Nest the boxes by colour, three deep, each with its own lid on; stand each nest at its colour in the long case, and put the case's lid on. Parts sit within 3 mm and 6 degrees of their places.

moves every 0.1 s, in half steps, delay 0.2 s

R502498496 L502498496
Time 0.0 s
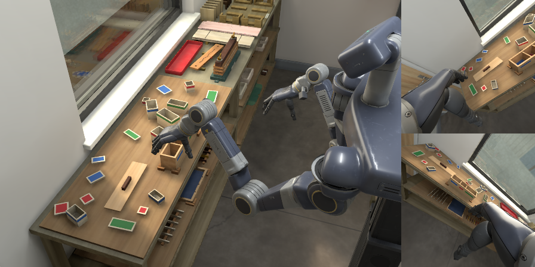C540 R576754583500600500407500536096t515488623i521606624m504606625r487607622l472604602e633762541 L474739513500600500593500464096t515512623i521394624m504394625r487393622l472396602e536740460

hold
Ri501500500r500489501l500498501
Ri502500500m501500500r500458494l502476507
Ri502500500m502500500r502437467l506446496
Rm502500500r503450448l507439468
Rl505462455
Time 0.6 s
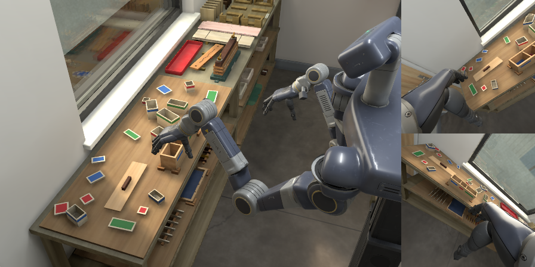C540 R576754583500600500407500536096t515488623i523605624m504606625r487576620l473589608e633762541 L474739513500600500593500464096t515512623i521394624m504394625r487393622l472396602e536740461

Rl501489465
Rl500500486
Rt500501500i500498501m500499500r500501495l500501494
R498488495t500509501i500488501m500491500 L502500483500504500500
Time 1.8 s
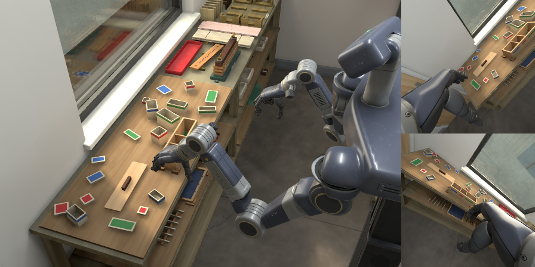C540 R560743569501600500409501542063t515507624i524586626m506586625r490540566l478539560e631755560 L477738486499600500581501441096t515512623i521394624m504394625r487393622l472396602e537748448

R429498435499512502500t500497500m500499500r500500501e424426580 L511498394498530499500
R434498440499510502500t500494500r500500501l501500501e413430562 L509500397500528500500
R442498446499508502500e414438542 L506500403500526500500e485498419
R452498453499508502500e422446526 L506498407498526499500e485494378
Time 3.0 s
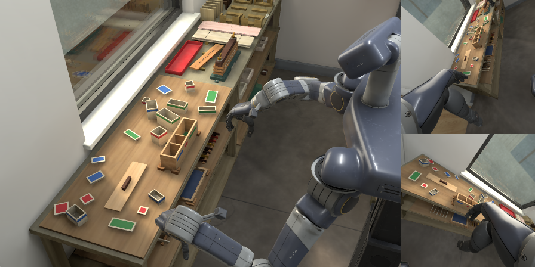C540 R533743545500600500416500554060t515509624i524585626m506584625r490540566l479539560e599725587 L482739423500600500534500406096t515512623i521394624m504394625r487393622l472396602e538745394

L502498501500500500500
hold
hold
hold
R504498500 L504498500
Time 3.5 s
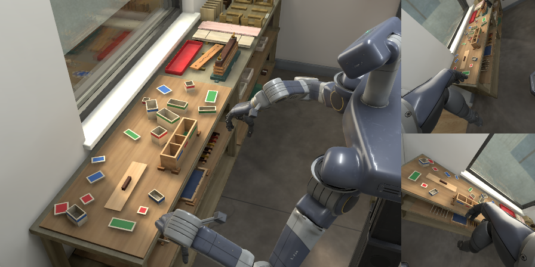C540 R533743545500600500416500554060t515509624i524585626m506584625r490540566l479539560e599725587 L482739422500600500533500406096t515512623i521394624m504394625r487393622l472396602e538743392

hold
R504498500 L504498502
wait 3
R502504501 L503504499
R502516501e499514502 L503514499e499514497
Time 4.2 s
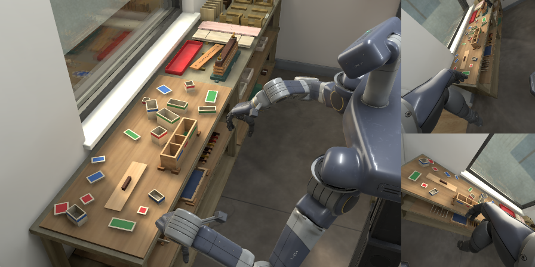C540 R533742545500600500416500554060t515509624i524585626m506584625r490540566l479539560e599725587 L483739422500600500533500406096t515512623i521394624m504394625r487393622l472396602e538743392

R503530499e497530501 L503528499e497530496
R503540499e498542499 L502540501e498540499
R503548499e504546497 L502550501e503546504
R503552499e505546498 L503552499e504546504
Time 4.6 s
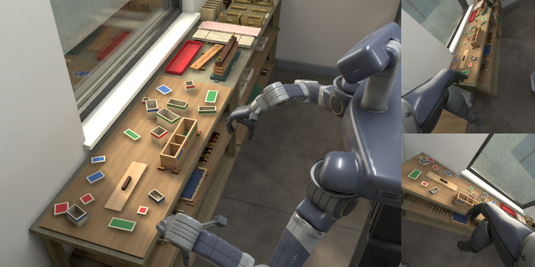C540 R533748545500600500416500554060t515509624i524585626m506584625r490540566l479539560e599729587 L483744422500600500533500406096t515512623i521394624m504394625r487393622l472396602e539747391

R503544499e503542499 L503542499e502542501
R504538502500500500500e500540500 L503536499e498538499
R502536501e497540501 L503536499e498538499
R502536501e497538501 L502536501e497538501
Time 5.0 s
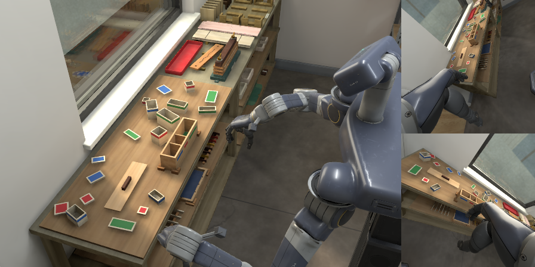C540 R533758545500600500416500554060t515509624i524585626m506584625r490540566l479539560e600739587 L482754422500600500533500406096t515512623i521394624m504394625r487393622l472396602e540757392

R502538501e498538499 L502538501e497538501
R503538499e498540499 L504538500e498538499
R503538499e498540499 L504538500e498540499
R503536499e497538501 L503536499e496538500
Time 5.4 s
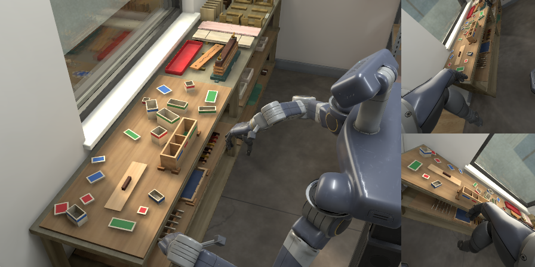C540 R533767545500600500416500554060t515509624i524585626m506584625r490540566l479539560e600748587 L482763422500600500533500406096t515512623i521394624m504394625r487393622l472396602e539766392

R502528501e493534501 L502528501e492534498
R502516501e493520501 L502514501e492520498
R503504499
hold
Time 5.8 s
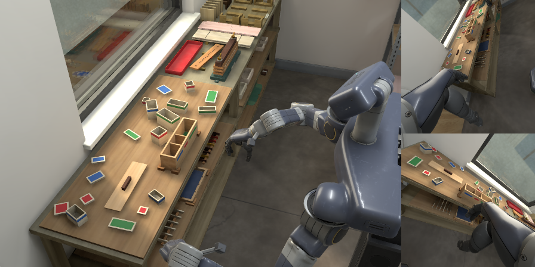C540 R533774545500600500416500554060t515509624i524585626m506584625r490540566l479539560e599756587 L483771422500600500533500406096t515512623i521394624m504394625r487393622l472396602e539775391

hold
hold
hold
B501498502
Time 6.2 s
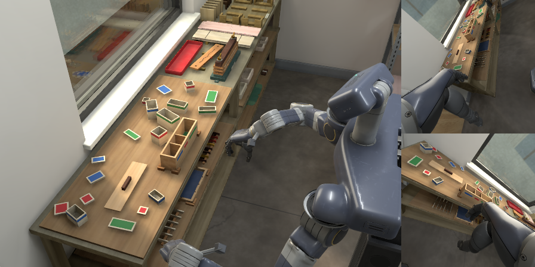C540 R533774545500600500416500554060t515509624i524585626m506584625r490540566l479539560e599757587 L483770422500600500533500406096t515512623i521394624m504394625r487393622l472396602e538775391

B505493506
B510485513
B515477520
B519470526
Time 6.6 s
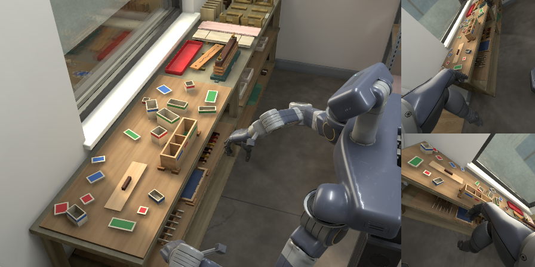C540 R531774546500600501415499552060t515509624i524585626m506584625r490540566l479539560e596757590 L483771422500600500535500406096t515512623i521394624m504394625r487393622l472396602e539775394

B524463531
B528458537
B532454542
B534450545
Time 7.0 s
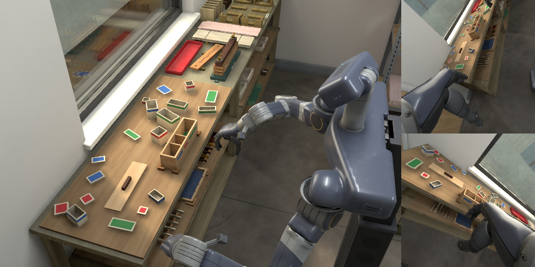C540 R521774555500600500411500545060t515509624i524585626m506584625r490540566l479539560e585757601 L483771428500600500542500409096t515512623i521394624m504394625r487393622l472396602e541775401

B536447547
B537446548
B538445549
B538445549
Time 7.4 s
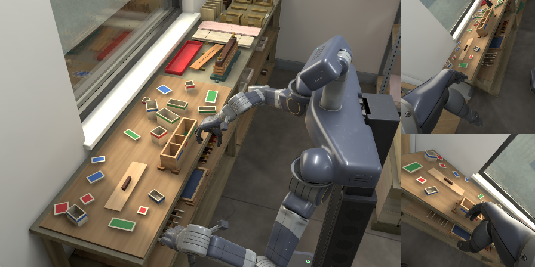C540 R503774567500600500405500532060t515509624i524585626m506584625r490540566l479539560e560757621 L483771436500600500555500416096t515512623i521394624m504394625r487393622l472396602e544775417

B537446548
B535449545
B532453542
B529457538
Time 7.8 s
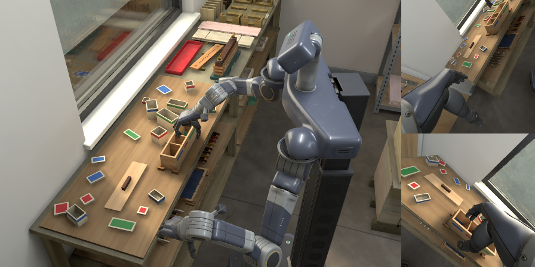C540 R481774578500600500402500518060t515509624i524585626m506584625r490540566l479539560e529757639 L481771445500600500567500425096t515512623i521394624m504394625r487393622l472396602e545775435

B525462534
B521468528
B517475522
B512483516
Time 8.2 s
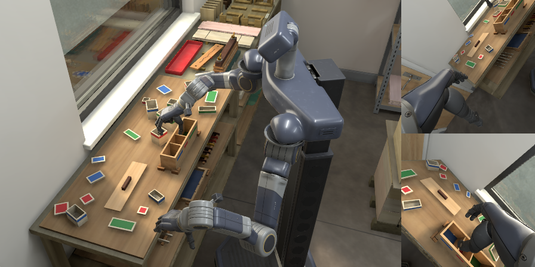C540 R463775583500600500400500506060t515509624i524585626m506584625r490540566l479539560e503757650 L479771451500600500575500433096t515512623i521394624m504394625r487393622l472396602e543775449

B506490509
hold
hold
hold
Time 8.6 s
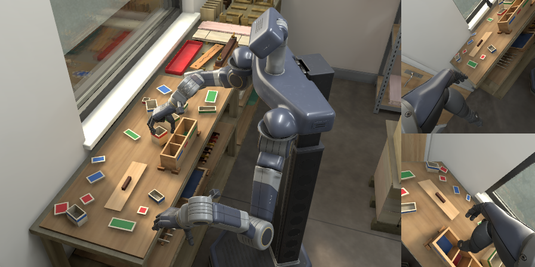C540 R457775584500600500400500502060t515509624i524585626m506584625r490540566l479539560e491757654 L478771453500600500577500437096t515512623i521394624m504394625r487393622l472396602e542775455

hold
hold
hold
hold
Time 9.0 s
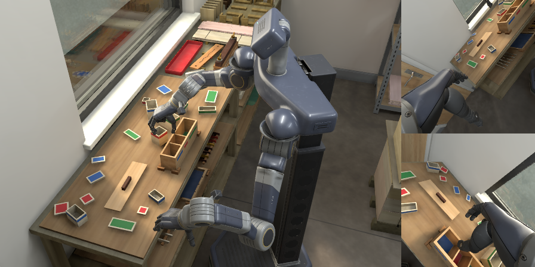C540 R458774584500600500400500502060t515509624i524585626m506584625r490540566l479539560e492757654 L478771452500600500577500437096t515512623i521394624m504394625r487393622l472396602e542775455

hold
hold
hold
R496500480500502500500e477482488
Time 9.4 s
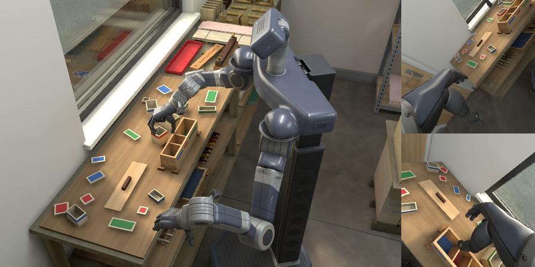C540 R457774584500600500400500502060t515509624i524585626m506584625r490540566l479539560e492757654 L478771452500600500577500436096t515512623i521394624m504394625r487393622l472396602e542775455

R488500458500504500500e453460470
R482500437500508500500e435438456
R479500422500510500500e428422439
R476498414500510500500e432420426
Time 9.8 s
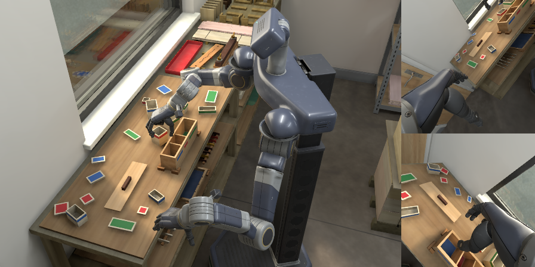C540 R455775578500600500400500505060t515509624i524585626m506584625r490540566l479539560e487753651 L478771453500600500577500437096t515512623i521394624m504394625r487393622l472396602e542775455

R474498409500510500500e445448410
R474498409499510502500e459478403
R474500409497512501500e471490402
R473504411498512499500
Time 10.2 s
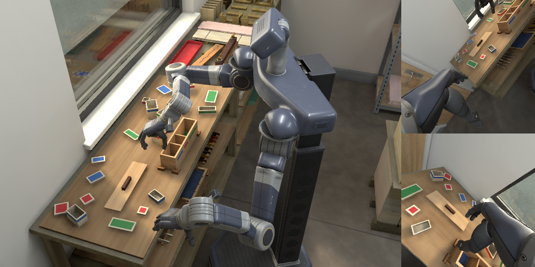C540 R450775558500600501401500513060t515509624i524585626m506584625r490540566l479539560e472738634 L478771452500600500577500437096t515512623i521394624m504394625r487393622l472396602e542775455

R475512411500510500500
R475528416499508502500
R477542421499506502500e504508421
R480556432499506502500e509514428
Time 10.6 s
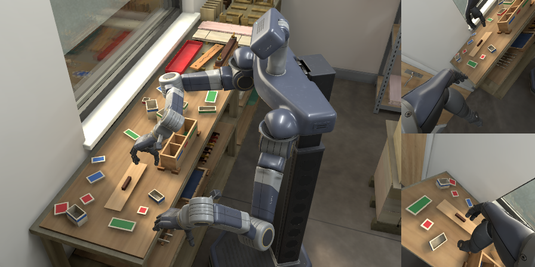C540 R443778535501600500402501522060t515509624i524585626m506584625r490540566l479539560e467737607 L478771452500600500577500437096t515512623i521394624m504394625r487393622l472396602e542775455

R484568443499506502500e514526440
R488582458
R490588470497502501500
R493588483
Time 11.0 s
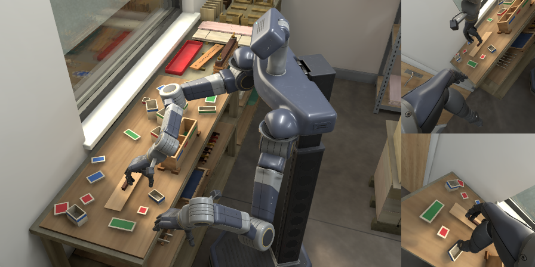C540 R439790522500600501403500525060t515509624i524585626m506584625r490540566l479539560e469740595 L478771452500600500577500437096t515512623i521394624m504394625r487393622l472396602e542775455

R497582492
R501564498
R502544501
R502526501
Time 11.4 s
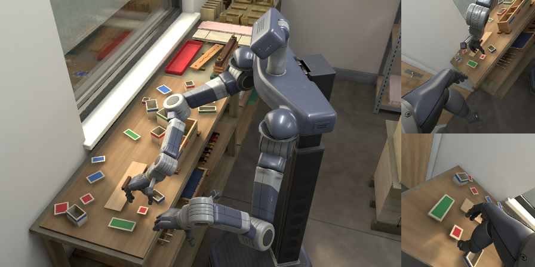C540 R438809518500600500403500526060t515509624i524585626m506584625r490540566l479539560e473749589 L478771452500600500577500437096t515512623i521394624m504394625r487393622l472396602e542775455

R504514502500500500500
R501504503
R501502503
hold
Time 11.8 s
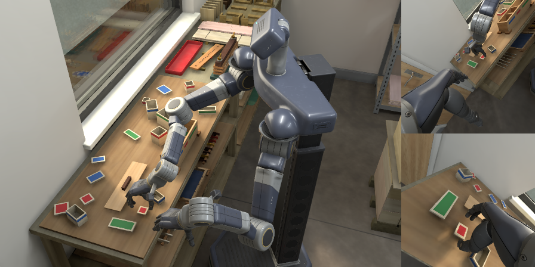C540 R438815518500600500403500526060t515509624i524585626m506584625r490540566l479539560e475752588 L478771452500600500577500437096t515512623i521394624m504394625r487393622l472396602e542775455

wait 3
R501498503
R500498504
hold
R501498503
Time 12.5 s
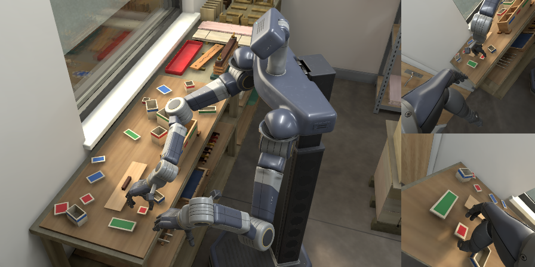C540 R438815518500600500403500526060t515509624i524585626m506584625r490540566l479539560e475752588 L478771452500600500577500437096t515512623i521394624m504394625r487393622l472396602e542775455

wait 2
R504512502t500503500m500499500
R503524504t500508500i500497500m500496500r500500499l500500499
R503526504t500503500i500499500m500499500r499500500l500499500
R501522503t500508499i500496499m500496499r500500498l500500499
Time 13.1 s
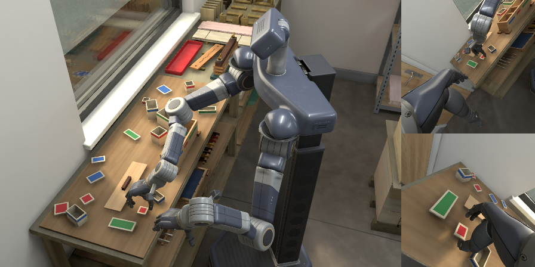C540 R437816518500600500403500526060t515509624i524585626m506584625r490540566l479539560e475753588 L478771452500600500577500437096t515512623i521394624m504394625r487393622l472396602e542775455

R501518503t500497500i500499500m500501500r500500501l500500501
R501512503r500500501
Ri500501500r500500501
R504500502i500501500
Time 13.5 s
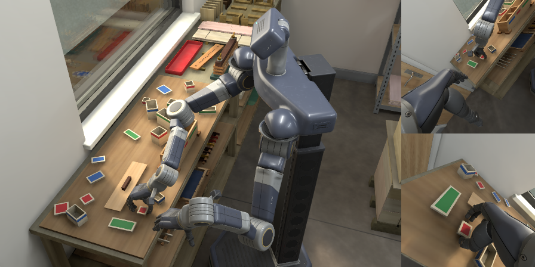C540 R437821518500600500403500526050t515516624i524581625m506581625r490540565l479539559e477755588 L478771452500600500577500437096t515512623i521394624m504394625r487393622l472396602e542775455

hold
hold
R501498503t500504500i500496500m501496500
R501496503t500512500i500488500m500488500
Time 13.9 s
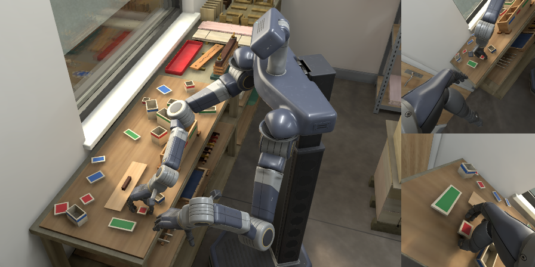C540 R438822518500600500403500526056t515512624i524583625m506583625r490540566l479539560e477755588 L478771452500600500577500437096t515512623i521394624m504394625r487393622l472396602e542775455

R502494501t500512500i500488500
Rt500511500i500489500m500489500
Rt500506499i499496499m500497499r500500499l500500499
Rt501514497i499494499m500495498r500500497l500500497
